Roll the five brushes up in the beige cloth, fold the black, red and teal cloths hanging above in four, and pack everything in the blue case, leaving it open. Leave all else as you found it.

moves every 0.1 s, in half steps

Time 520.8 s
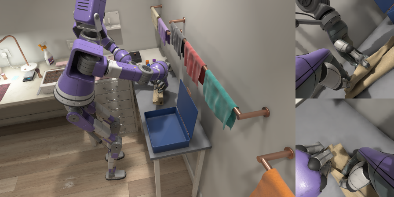C541 R503753562434574489570566528006t515536624i521556625m504558625r488556622e484675497 L499750577537593506408535517000t514460625i521448626m504451625r487453622e411686630

Rt500495500i500506500m500505500r500506500
hold
hold
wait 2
R498498499
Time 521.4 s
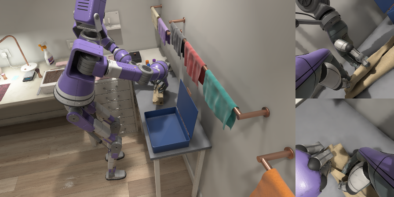C541 R502753562434574489570566528013t515533624i521561625m504560625r487561622e484675497 L499750577537593506408535517000t514460625i521448626m504451625r487453622e411686630

R499498497
R500498494
R501498485e507494486
R500498481e510494478
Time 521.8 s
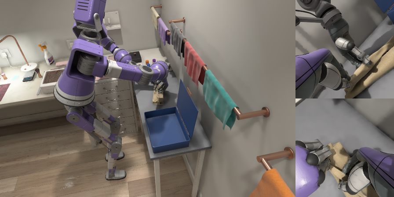C541 R502752560434574489570566528013t515533624i521561625m504560625r488561622e485674495 L499750577537593506408536517000t514460625i521448626m504451625r487453622e411686630

R504500478e509496476
R502502475
R505500474
R505500474499500497500
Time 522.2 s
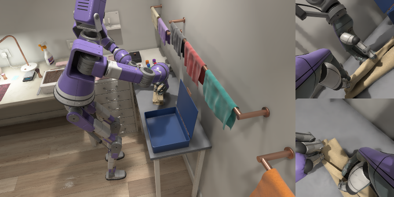C541 R503752556434575489570566528013t515533624i521561625m504560625r488561622e487674490 L499750577537593506408535517000t514460625i521448626m504451625r487453622e411686630

R504500476499502496500
R504500476498504493500
R504500476498504493500
R504498476497504490500
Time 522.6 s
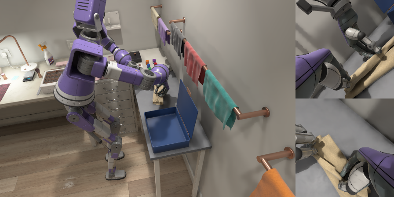C541 R504753550438578490574562526013t515533624i521561625m504560625r488561622e488673484 L499750577537593506408535517000t514460625i521448626m504451625r487453622e411686630

R504498476499504491500
R501498479499504491500
R502500484
R502500490499502497500
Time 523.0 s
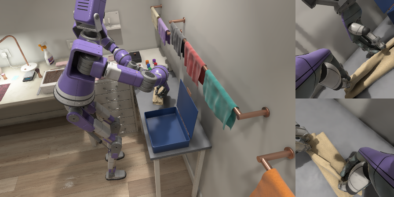C541 R505752546442581491577559524013t515533624i521561625m504560625r488561622e489673478 L499750577537593506408535517000t514460625i521448626m504451625r487453622e411686630

hold
hold
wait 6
R501500503t500495500i500505500m500506500r500506500
R505500504
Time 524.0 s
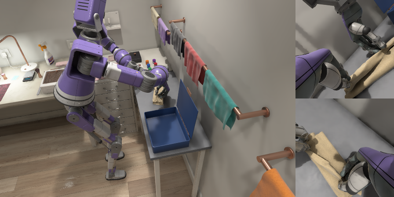C541 R505752546442581491578559523015t515532624i521562625m504562625r487562622e489673478 L499750577537593506408535517000t514460625i521448626m504451625r487453622e411686630

R507498509
R510496514i500502500
R512496521499500502500
R509496527499498504500
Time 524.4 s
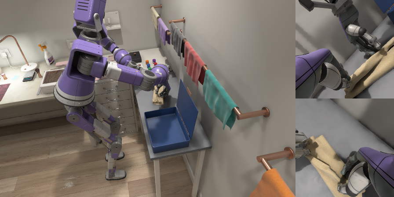C541 R507752549441580490577559523023t515528624i521566625m504566625r487566622e489672482 L499750577537593506408535517000t514460625i521448626m504451625r487453622e411686630

R505498534500498506500
R500498540501498509500
R496500541501498509500
R493500538501496509500
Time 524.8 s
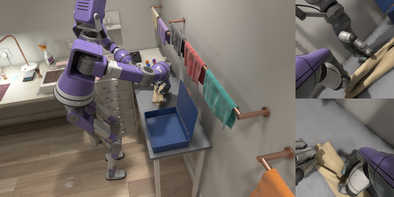C541 R507751556437577490573563524024t515528624i521566625m504566625r487566622e487673492 L499750577537593506408535517000t514460625i521448626m504451625r487453622e411686630

R489502530500498506500
R488502521501500504500
R485504512
R485502505
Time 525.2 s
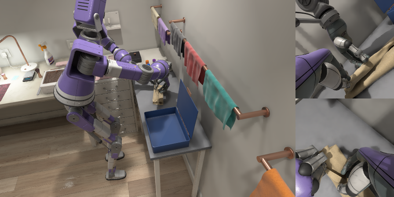C541 R505752561434575489571566525024t515528624i521566625m504566625r487566622e485674497 L499750577537593506408535517000t514460625i521448626m504451625r487453622e411686630

R487502502
R489502502
Re502496501
R496502501
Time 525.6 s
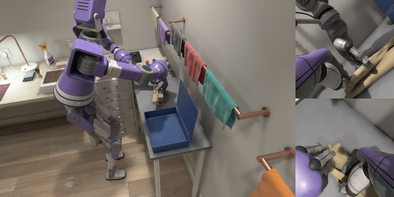C541 R502752561434575489571566525024t515528624i521566625m504566625r487566622e485674497 L499750577537593506408535517000t514460625i521448626m504451625r487453622e411686630

hold
R498500499499498502500
hold
R500500500500500500500
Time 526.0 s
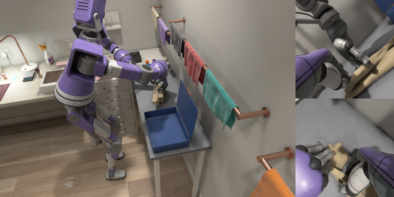C541 R502752561434574489570567526024t515528624i521566625m504566625r487566622e485673497 L499750577537593506408535517000t514460625i521448626m504451625r487453622e411686630

hold
hold
hold
Rt500505500i500496500m500496500r500495500
Ri500495500m500495500r500494500
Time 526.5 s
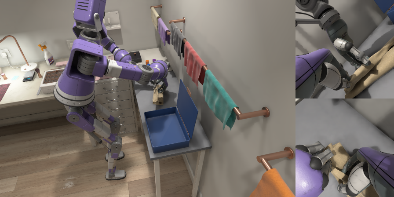C541 R502752561434574489570566525022t515529624i521565625m504565625r487565622e485673497 L499750577537593506408535517000t514460625i521448626m504451625r487453622e411686630

Rt500505500i500495500m500495500r500494500
Rt500504500i500495500m500495500r500494500
Rt500504500i500495500m500495500r500494500
Rt500504500i500495500m500495500r500494500
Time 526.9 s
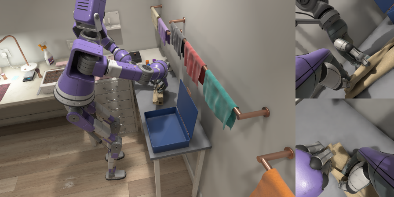C541 R502752561434574489570566525009t515535624i521559626m504558625r487557622e485673497 L499750577537593506408535517000t514460625i521448626m504451625r487453622e411686630

Rt500504500i500494500m500495500r500494499
Rt500505500i500494500m500495500r500494499
Rt500505500i500494500m500495500r500494500
Rt500505500i500494499m500494500
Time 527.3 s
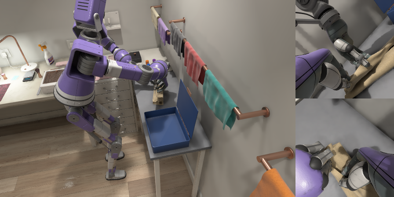C541 R502752561434574489570566525000t515539625i521553626m504552626r487549622e485673497 L499750577537593506408535517000t514460625i521448626m504451625r487453622e411686630

Rt500507500m500494500
Ri499494498
Rt501506498m501498499
Rt501513496i499491497m501496498
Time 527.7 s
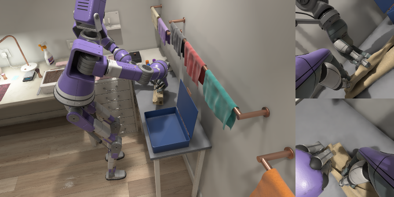C541 R502752561434574489570566525000t514540626i521552626m504549627r487547622e485673497 L499750577537593506408535517000t514460625i521448626m504451625r487453622e411686630

hold
hold
Rt501514496m500496498
hold
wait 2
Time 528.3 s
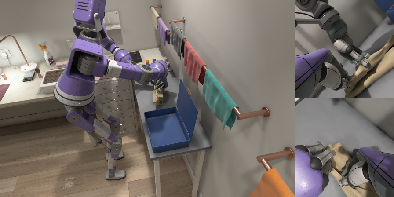C541 R502752561434574489570566525000t515540626i522551626m503548626r487547622e485673497 L499750577537593506408535517000t514460625i521448626m504451625r487453622e411686630

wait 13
Rt501513496
Rt501511496i498493497
Rt501510497m501497498
Ri499494498
Rt501509498
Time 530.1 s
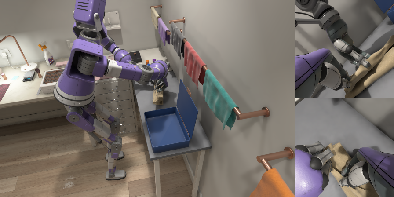C541 R502752561434574489570566525000t515540626i522552626m504548626r487547622e485673497 L499750577537593506408535517000t514460625i521448626m504451625r487453622e411686630

R501500496t501508498m500497499
R501500492498502499500
R503498486
R504500484499502497500
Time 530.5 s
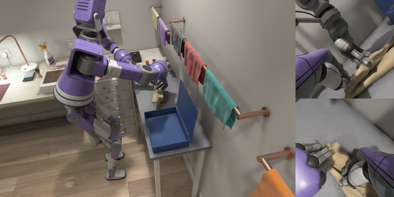C541 R502752560434575489571566524000t515540626i522551626m504548626r487547622e485673495 L499750577537593506408536517000t514460625i521448626m504451625r487453622e411686630

R504500482499502497500
R503500480497504497500
R504498482t500508498
R504500484496502499500
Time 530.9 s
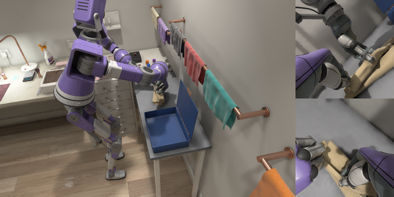C541 R503752556436576489573565522000t515540626i522551626m504548626r487547622e486673491 L499750577537593506408535517000t514458625i521450626m504451625r487453622e411686630

R504500482496502499500
R504498484499502497500i499495498 Lm500502499
R503498486499502497500
R502500490
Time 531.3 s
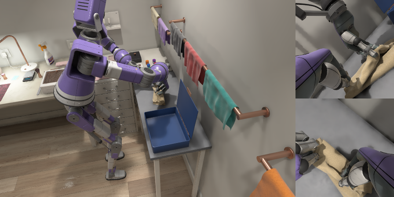C541 R504752553437577489574564520000t515539626i521550626m504548626r487547622e487673488 L499750577537593506408535517000t514458625i521450626m504452625r487453622e411686630

R500500494498502499500 Lt501498499i500501500m500498500r500496500
hold
Lt501497499
Lt501496499
hold
Lm500501500
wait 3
Lt501497499
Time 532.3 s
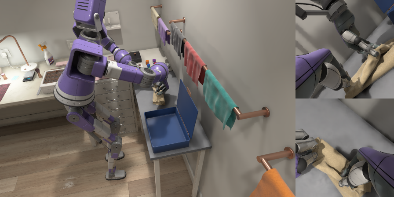C541 R504752553437577489574564519000t514539626i521550626m504548626r487547622e488673488 L499750577537593506408535517000t514458625i522449626m504450625r487449622e411686630

hold
hold
hold
hold
hold
hold
hold
Li500501500
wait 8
Lt501496499i499502499
hold
hold
Lt501496499i500503499
Li500503499
hold
Lt501497499
Li500502499
hold
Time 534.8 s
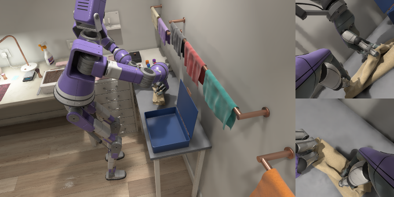C541 R504752553437577489574564519000t514539626i521550626m504548626r487547622e488673488 L499750577537593506408535517000t514458624i522448626m504450626r487449622e411686630

hold
Lt501496498i499503499
hold
Lt501496499
Rt501511497i499494498 L499500502t501497499i500502499m500500499
Rt501514496i499492497m501497498 L497496503t501503500i500496500m500494500r500494500
L495492509t500511500i500489500m500490500r500488500
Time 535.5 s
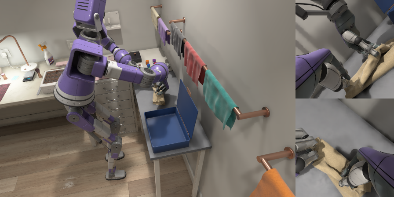C541 R504752553437577489574564519000t515539626i521550626m504548626r487547622e488673488 L499749578537593506408535517000t515459624i521446625m504447625r487445622e411686631

Rt501514496 L491486514t500515500i501484501m500486500r500491499
L488480521t500511500i500490500m500489500r500490500
R499498502501500496500 L484474528
R498498506502502490500 L481468536501502503500
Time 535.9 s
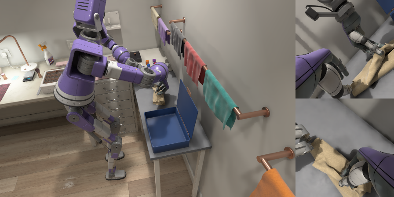C541 R504752553438578490575563519000t515539626i522550625m504548626r487547622e488673487 L496745582537593506408535517023t515472624i521434626m504434625r487434622e408681634

R496496511502502484500 L478466543500506506500
R493494514502504477500e508488490 L477464551501508509500
R491492518502504471500 L478464556500510511500
R491492518503504467500 L476464555502510511500
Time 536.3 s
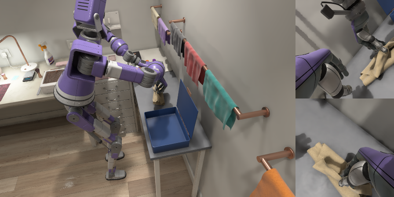C541 R503751556452587492586548518000t515539626i522550625m504548626r487547622e489671486 L491738593531595505407529523023t515472624i521434625m504434625r487433622e405668642

R491492520503504467500 L478468549502510511500
R489494519503506467500 L483476541501508509500
R488496517504506465500 L490484528500506506500
R489498513504504465500 L492492516
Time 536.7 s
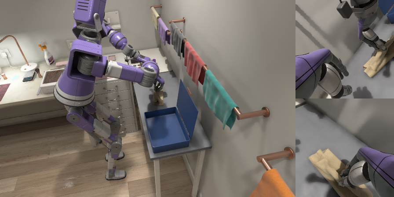C541 R502750560475597496595526515000t515539626i522550625m504548626r487547622e489671486 L488733600526597504407524528023t515472624i521434625m504434625r487433622e402656646

R488498509506504466500e497504509
R487500506506504466500
R488502504506504466500
R487504502505504468500
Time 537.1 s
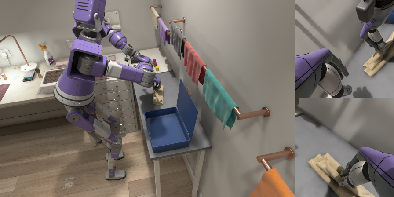C541 R500750561498600500599502513000t515539626i522550625m504548626r487547622e488673488 L488733600526597504407524528023t515472624i521434625m504434625r487433622e402655646

R487502502506504466500
R486504503506504466500
R488504504506504466500
R488504504505504468500
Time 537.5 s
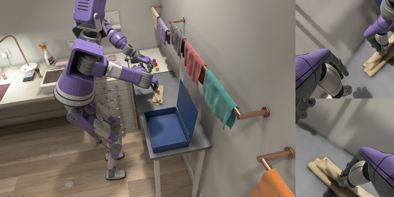C541 R499750562522598504597478510000t515539626i522550625m504547626r487547622e484678491 L488733600526597504407524528023t515472624i521434625m504434625r487433622e402655646

R490502503504502472500e475532510
R491502501504502476500e476532506
R494502500504502484500e482526502
R496502501502502490500
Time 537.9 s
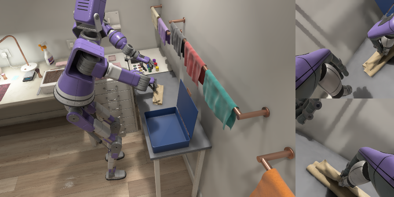C541 R497751562536593506593464508000t515539626i522550625m504547626r487547622e480683493 L488733600526597504407524528023t515472624i521434625m504434625r487433622e402655646

hold
hold
hold
hold
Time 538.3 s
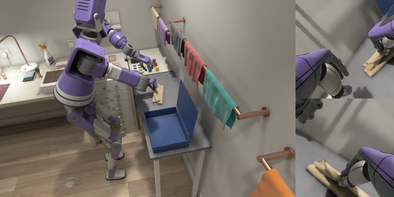C541 R497751562537593506592463508000t515539626i522550625m504547626r487547622e479684493 L488733600526597504407524528023t515472624i521434625m504434625r487433622e402655646

hold
hold
hold
hold
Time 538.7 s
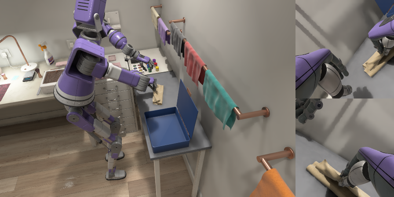C541 R497751562537593506592463508000t515539626i522550625m504547626r487547622e479684493 L488733600526597504407524528023t515472624i521434625m504434625r487433622e402655646

hold
hold
hold
hold
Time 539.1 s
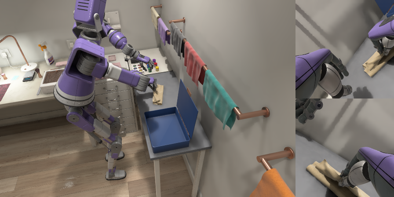C541 R497751562537593506592463508000t515539626i522550625m504547626r487547622e479684493 L488733600526597504407524528023t515472624i521434625m504434625r487433622e402655646

hold
hold
hold
hold
